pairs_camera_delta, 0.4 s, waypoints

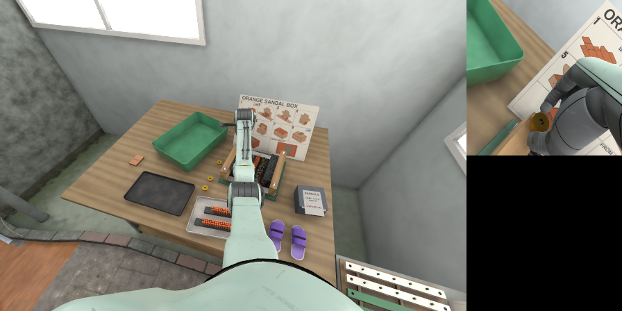R 38 -96 1017, 0 66 75, 11 -74 66, 21, tips 20 28 149, 20 83 151, 8 52 89, -13 49 80. Base. Head 28 48. Camera 811, 0 -67 -74

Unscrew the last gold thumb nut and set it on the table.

position x=-2 y=+2 z=-1 rotation rx=-0.3 ry=+0.1 rz=+0.0 grip=-2 thumb thumb_x=-1 thumb_y=+1 thumb_z=+0 index index_x=+0 index_y=+0 index_z=+0 middle middle_x=+0 middle_y=+0 middle_z=+0 ring ring_x=+0 ring_y=+0 ring_z=-1 | base forward=+0 left=+0 turn_left=+0.0
